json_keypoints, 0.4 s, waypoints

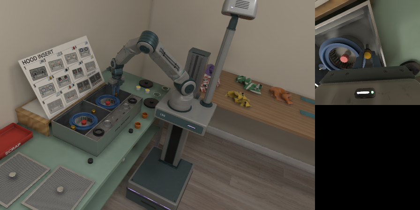R 139 -443 938, 0 1 -100, -97 24 0, 24. Base. Camera 1362 277 1834, -79 -26 -56, -41 90 16
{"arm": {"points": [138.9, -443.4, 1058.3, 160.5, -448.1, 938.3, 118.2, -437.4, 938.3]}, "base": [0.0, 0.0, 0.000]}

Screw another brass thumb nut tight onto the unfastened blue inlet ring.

{"arm": {"points": [139.6, -443.5, 1057.4, 144.4, -451.6, 937.3, 136.0, -433.4, 937.4]}, "base": [0.0, 0.0, 0.001]}
